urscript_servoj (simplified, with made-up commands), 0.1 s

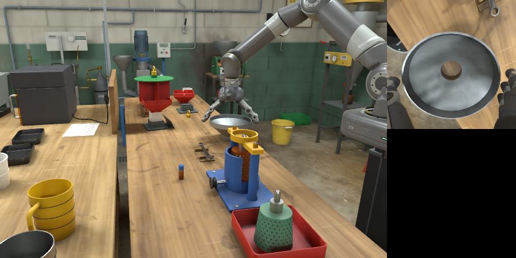R joints 81 46 24 88 -38 60 -27, 323 -554 86, 0 0 -100, 78 -62 0, 152, tips 0 -119 156, 30 119 160, 0 118 160, -30 118 160. Torso joints 813. Camera 982 648 486, -35 -89 -30, -93 37 0
servoj([1.4194, 0.7979, 0.4222, 1.5410, -0.6659, 1.0413, -0.4688])
rq_move(0)
set_thumb([0.000, -0.119, 0.156])
set_index([0.030, 0.119, 0.160])
set_middle([0.000, 0.118, 0.160])
set_ring([-0.030, 0.118, 0.160])
set_torso([0.813])

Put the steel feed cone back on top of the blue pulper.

servoj([1.4180, 0.8007, 0.4213, 1.5441, -0.6654, 1.0323, -0.4640])
set_middle([0.000, 0.119, 0.159])
set_ring([-0.030, 0.119, 0.160])
